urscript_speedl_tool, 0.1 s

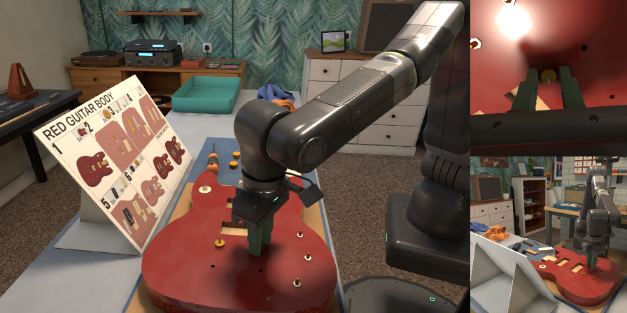R 45 400 423, 0 100 0, -59 0 -80, 25. Camera 471, 0 47 88, 100 0 0

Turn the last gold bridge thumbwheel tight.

speedl(in_tool([0.001, -0.001, 0.006, 0.00, 0.00, -1.90]), a=5)
rq_move(255)
